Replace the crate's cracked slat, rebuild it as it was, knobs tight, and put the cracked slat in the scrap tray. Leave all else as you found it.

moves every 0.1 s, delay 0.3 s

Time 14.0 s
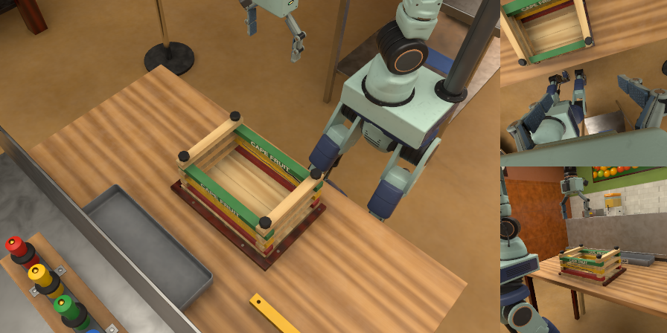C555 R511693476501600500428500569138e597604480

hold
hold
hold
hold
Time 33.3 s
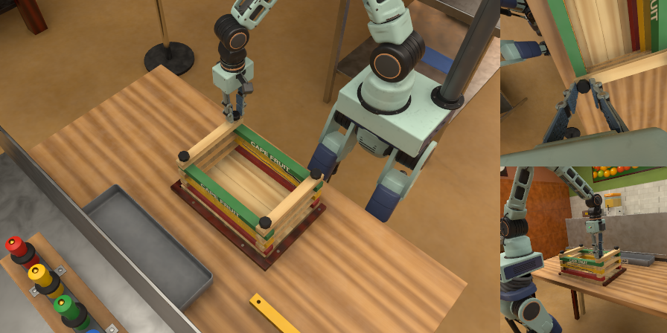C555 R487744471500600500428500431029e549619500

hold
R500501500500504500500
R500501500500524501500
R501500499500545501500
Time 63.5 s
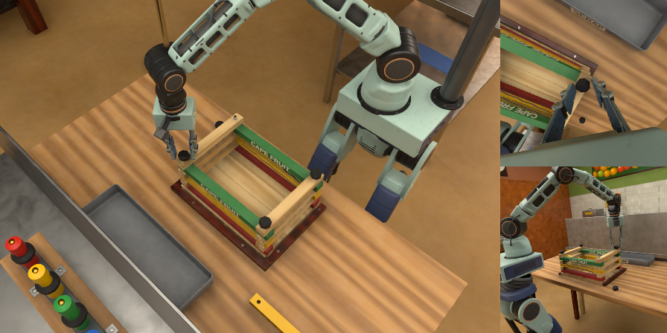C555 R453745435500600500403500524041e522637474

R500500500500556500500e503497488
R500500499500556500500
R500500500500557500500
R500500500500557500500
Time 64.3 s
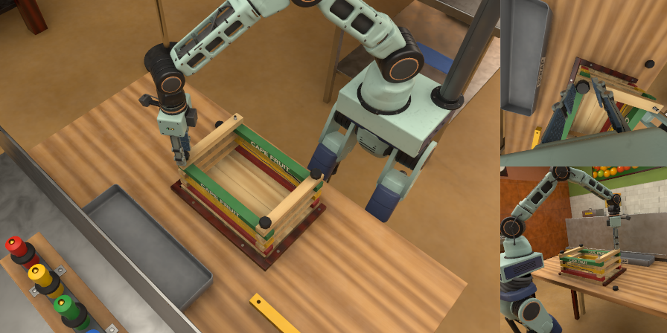C555 R453745435500600500535500594041e526634461

R501500499499557500500e504500489
R500500500500556499500
R500500501500556499500
R500500500500557500500
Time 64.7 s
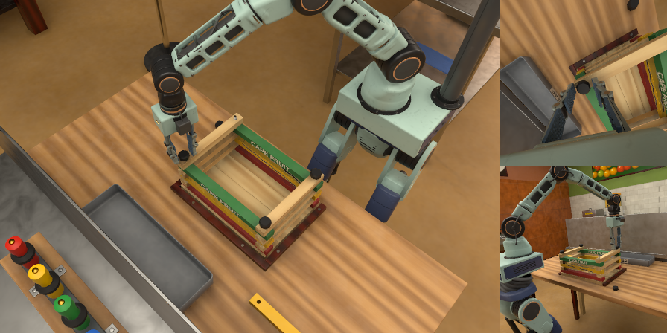C555 R453745435500600499594500535041e528633455

R500500500501556500500
R500501500500556499460
R500501499500542500500
R500500500500519500500
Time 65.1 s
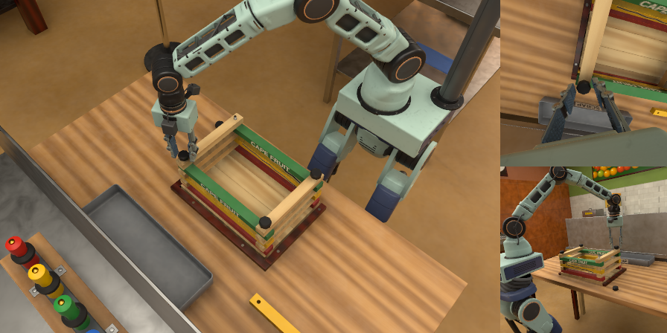C555 R453744435500600499589500454041e530634448

hold
hold
hold
hold
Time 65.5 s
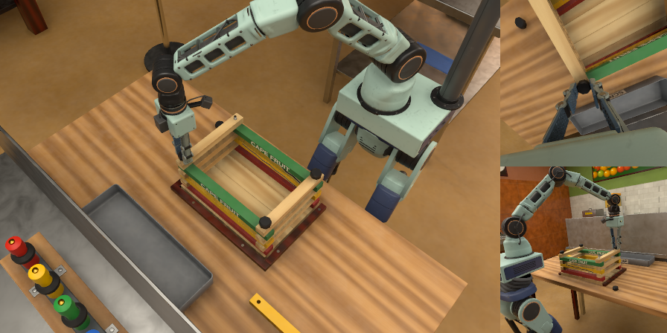C555 R453745435500600499556499417029e531635445

R500499500500485500500
R500499500501462500500e497497512
R500499501500448500500
R500499501500444501500
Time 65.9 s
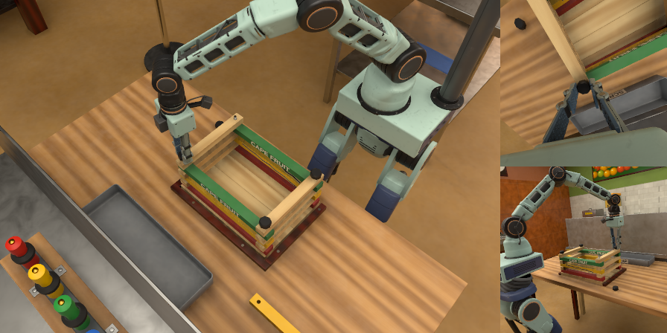C555 R453745435500600499559499419028e531635446

R500499501500444501500
R500498501500443501500
R500498501500444501500
R501498501500444501500
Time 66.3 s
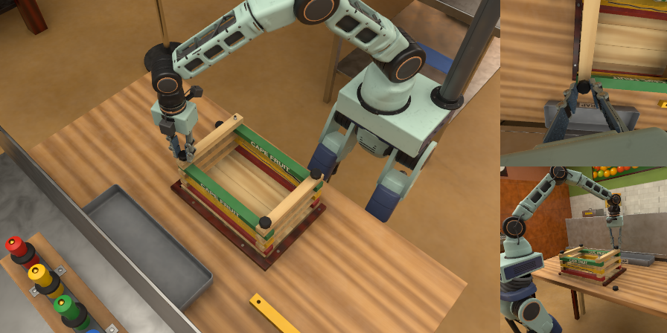C555 R453745435501600500598499482028e529634452

R501498501500443501500
R501498501500442501500e496499519
R501498501499444500500
R501497502499444500500
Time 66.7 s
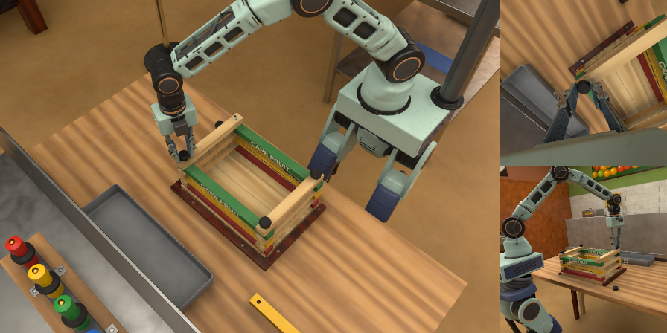C555 R453745435501600500579499562028e527634458

R501497502500443500500
R501497502500443500500
R501497501500443500500
R501497502500444500500
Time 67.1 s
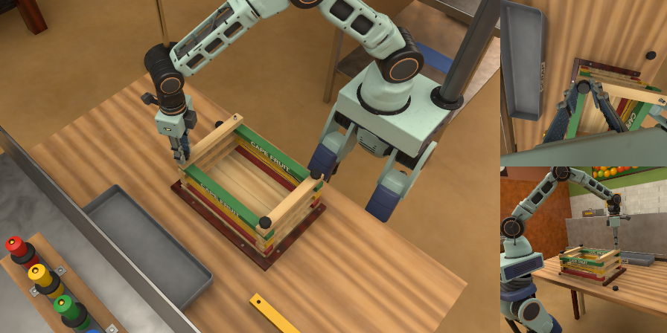C555 R453745435500600500506500600028e525634465

R500497502500443500500
R500497502500443500500e494505518
R500497502500443500500
R500496502500444500500
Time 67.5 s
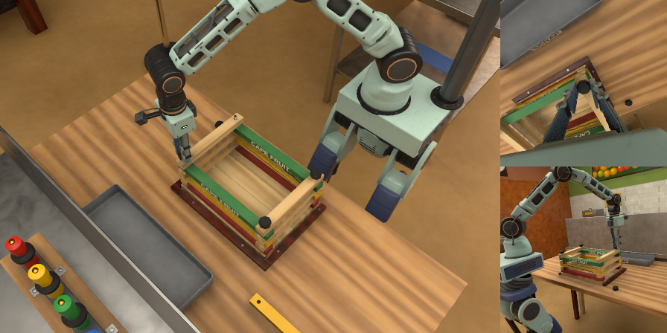C555 R453745434500600500429500571028e523636471

R500496502500444500500
R500496502500444500500
R500496502500443500500e495508516
R499496502500443500500e494509517
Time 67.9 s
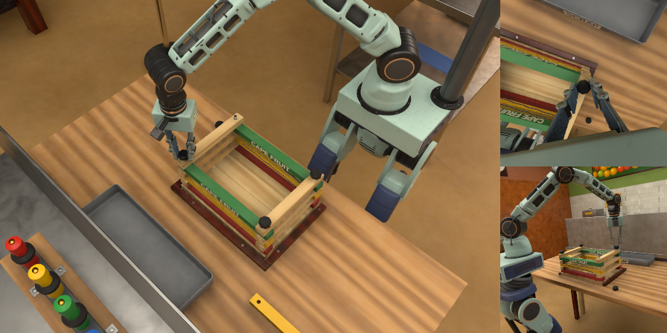C555 R453745434500600500400500494028e521638478

R500499501500443500500e494510515
R499501501500444500500
R500500501500458500500
R499500501500481500500
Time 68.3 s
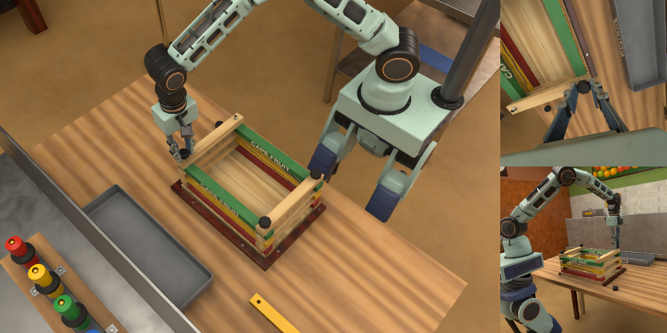C555 R453743435501600500439500421028e519642484

hold
hold
R499489501500503501500
R497478503500509501500
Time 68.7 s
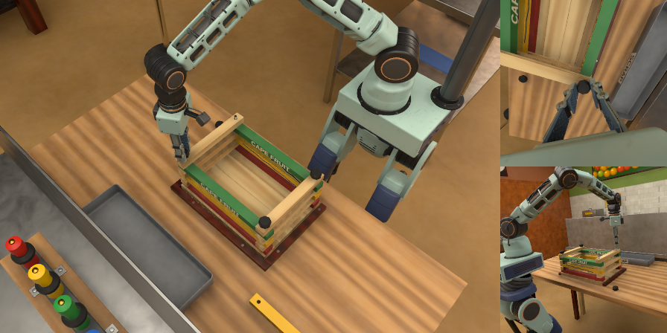C555 R453743435501600500483500401028e518644487

R493479508500526500500
R489490513500543499500
R485503516500553500500e498501495
R484510517500555500500
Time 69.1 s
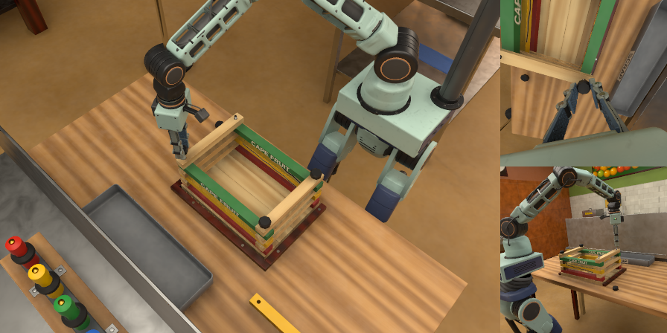C555 R452737436500600499473499404028e520641486

R484516517500556500500
R484519516500556501500
R484522516500555501500
R484524517500556500500
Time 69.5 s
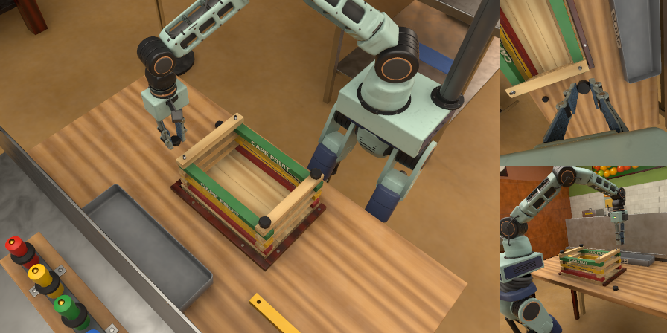C555 R446739443501600500413500450028e518642483

R484527517500556500500
R484529517500556500500
R484532517500556501500e488521496
R484536517500555501500
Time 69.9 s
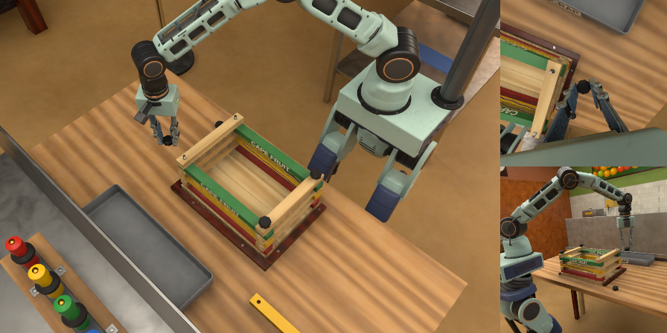C555 R439749450501600500405501531028e514648479

R485545516500552500500
R487549513500545500500
R492544508500527501500
R497533503500510501500
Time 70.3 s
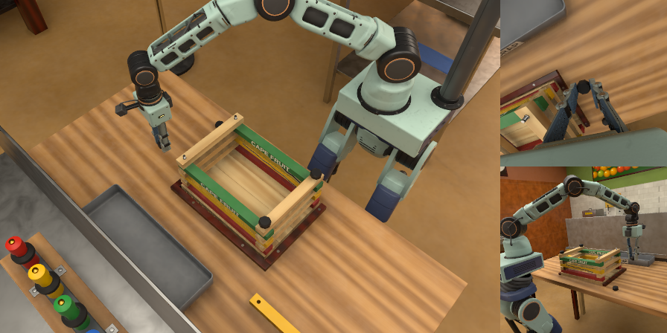C555 R432764458501600500459500591028e508660477

R500522500
R500514500
R500506500
hold
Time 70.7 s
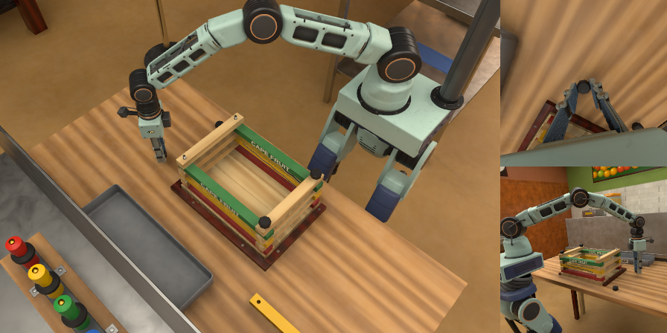C555 R429781461501600500491500600028e505670475

hold
hold
hold
hold
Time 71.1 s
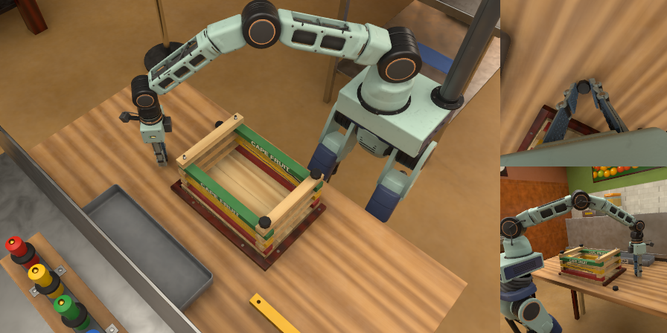C555 R429784461501600500491500600028e504671475

hold
R499500499
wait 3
R500500500500500500524
hold
hold
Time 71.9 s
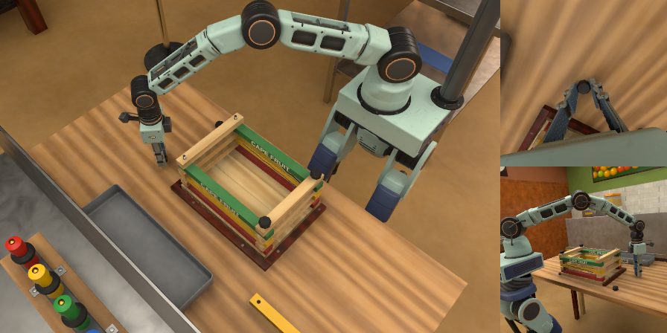C555 R429784460501600500491500600028e504671475

hold
R500498501
R501488501
R501476500
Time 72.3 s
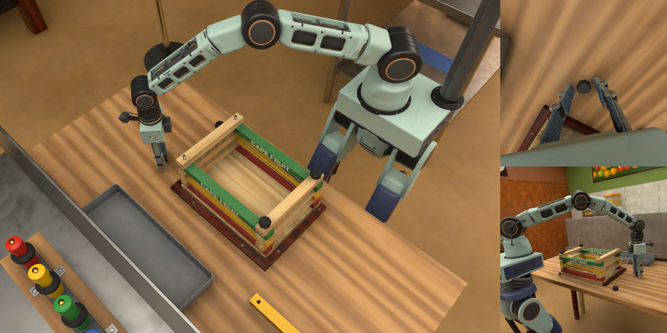C555 R429784460501600500491500600053e504671475

R502460497500502500500
R505448495500505500500
R511444489500510500500
R518445484500516500500
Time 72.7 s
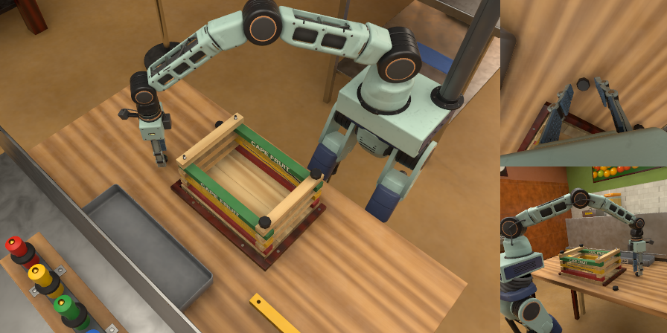C555 R429777460500600500491500600053e507664475

R524451477500522499500
R529456471500528499500e526462486
R534464466500531499500
R537470464500533499500
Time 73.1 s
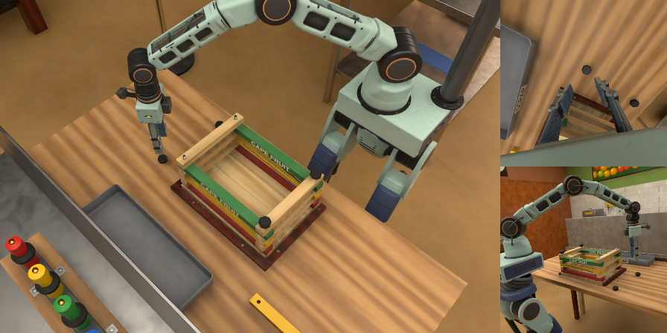C555 R435753455499600500510500599053e516646471

R540475461500536499500
R541480460500536499500
R542485458500536499500
R542488458500536499500
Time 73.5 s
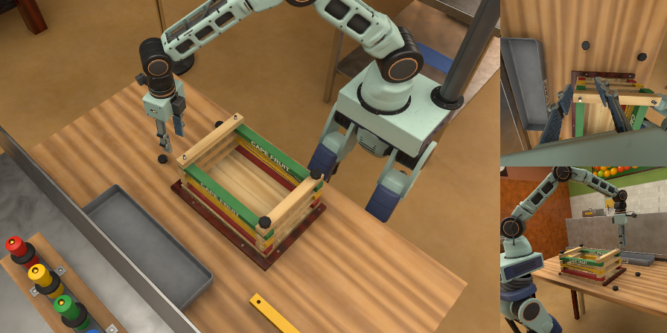C555 R450738440500600500555500584053e529631463

R543491458500535499500
R543493458500535499500
R543496458500533500500
R544498457499532500500e523492486
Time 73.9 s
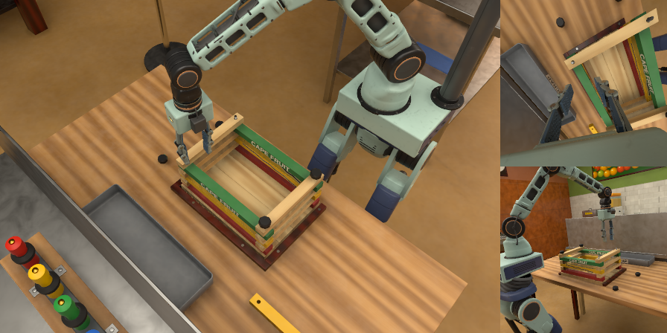C555 R468732422500600500590500543053e542622453

R543501458500529499500e520494486
R542502458500527499500e518497484
R541504458500522499500
R539505462499517500500
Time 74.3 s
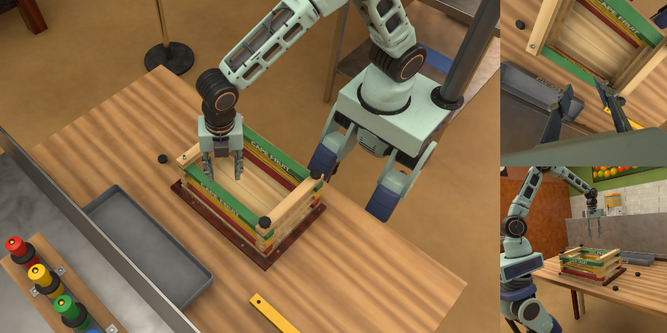C555 R487730404500600500600500496053e553619446

R529505472499511500500
R520504481500505499500
R509502491500502499500
hold
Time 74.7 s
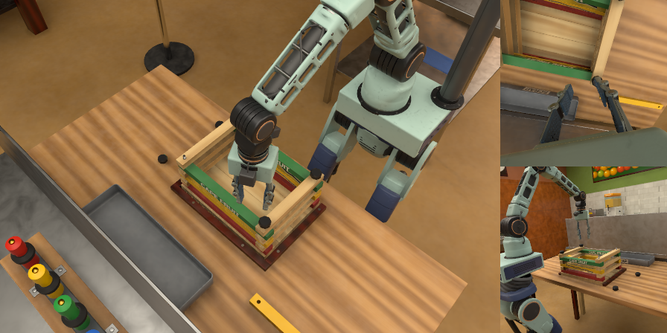C555 R504732387500600500594500467053e560618439

hold
hold
R499508500
R500516501
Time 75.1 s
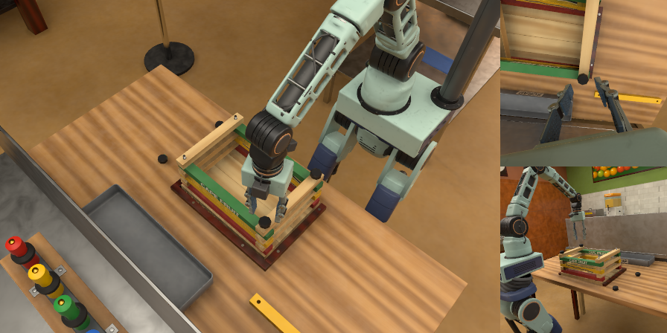C555 R507733383500600501593500464053e560618438

R500522501
R500523501
R500521500
R499516500
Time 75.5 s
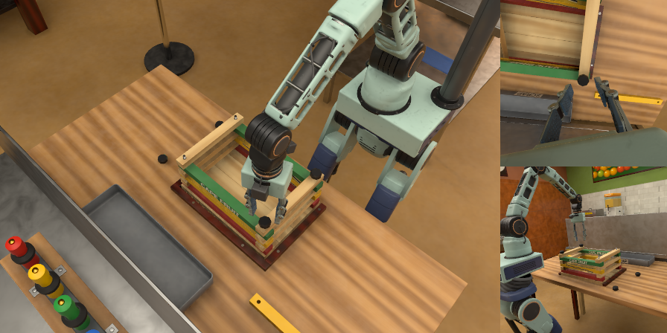C555 R507737383500600500593500464053e559620436

R500508500
R500502500
hold
R500500500500500500460
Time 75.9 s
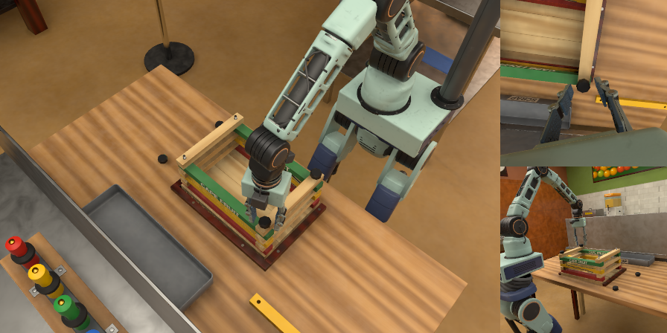C555 R507745384501600500593500464053e557622434

R500500500500500500460
R500500500500500500460
R500500500500500500460
hold
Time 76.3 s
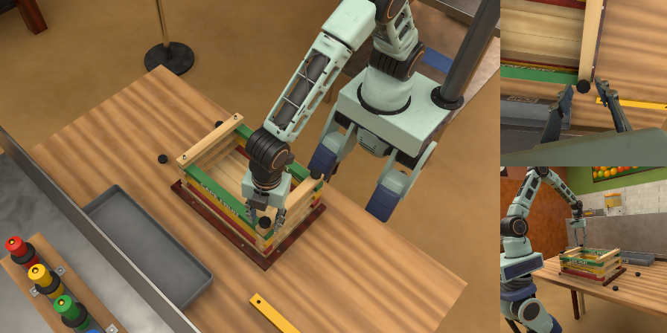C555 R507745383500600500593500464046e557622434

hold
hold
hold
R500500500500477500500
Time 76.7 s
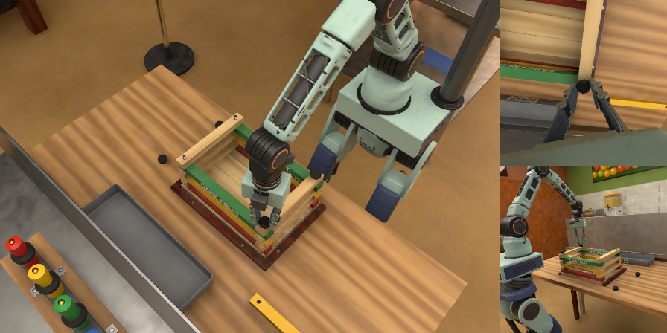C555 R507745384500600500593500464029e557622434

R500500500500454500500
R500500500500444500500
R500500501500443500500e487500513
R500500501500443500500
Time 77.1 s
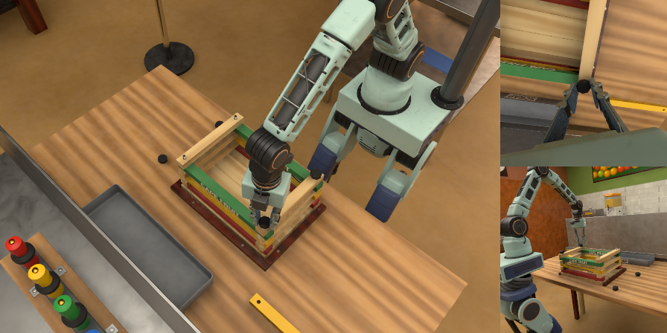C555 R507745384500600500599500486029e555622435

R500500501500444500500
R500500501500444500500
R500500501500444500500
R500500501500444500500e487502512
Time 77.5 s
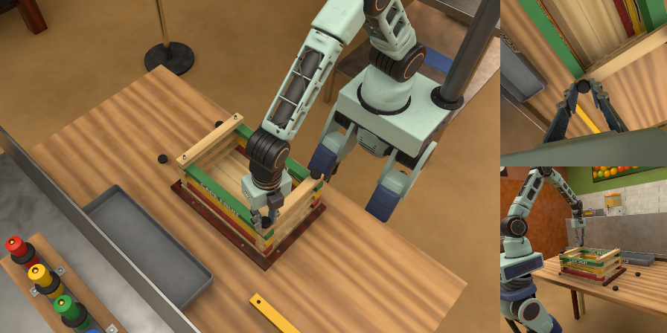C555 R507745383500600500576499565029e550623440

R499500501500444500500
R499500502500444500500
R499500502500444500500
R499500502500443500500
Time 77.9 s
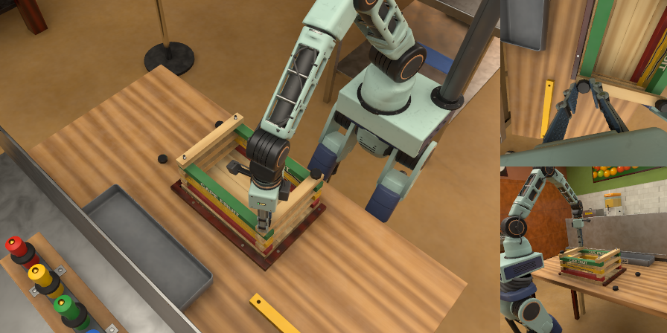C555 R507745383500600500503500600029e545624445

R499500501500444500500e485506513
R498500501500444500500
R498500501500444500500
R498500501500443500500
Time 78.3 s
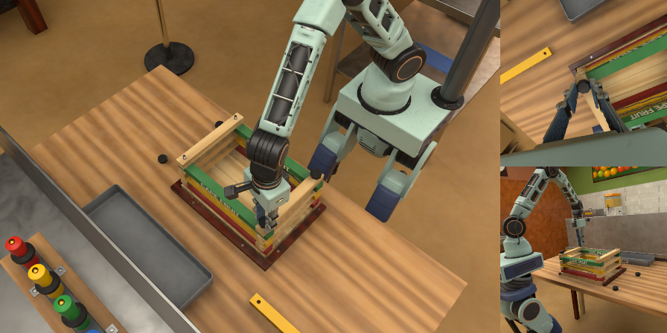C555 R508745384500600500427500568029e539626449

R498500501500443500500e484509513
R498500501500444500500
R498500501500444500500
R498500501500444500500e484512512
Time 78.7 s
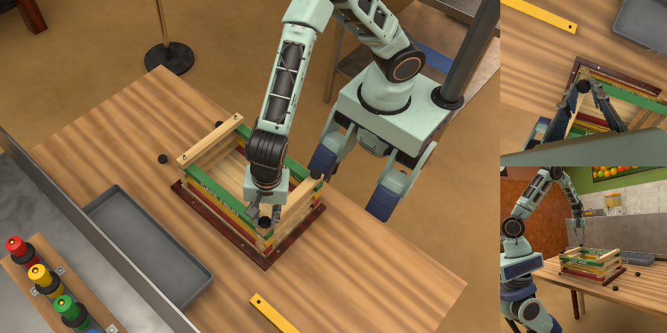C555 R508745383501600500400501491029e533629454

R498500501500444500500
R498500501500443500500
R498500501500448500512e486514510
R498500501500467501500
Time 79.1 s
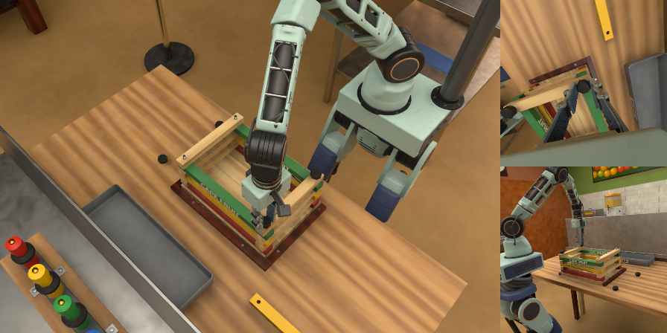C555 R508745383501600500440500420029e527634459

R498500501500488501500
R498500501500498500500
hold
hold
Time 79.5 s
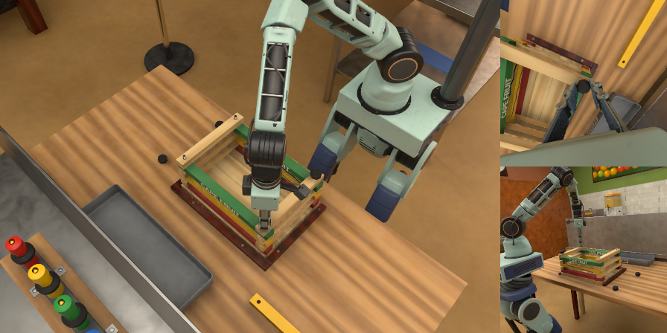C555 R508745383500600500497500400029e523637462

hold
hold
R500500500500504500500
R500500500500524500500
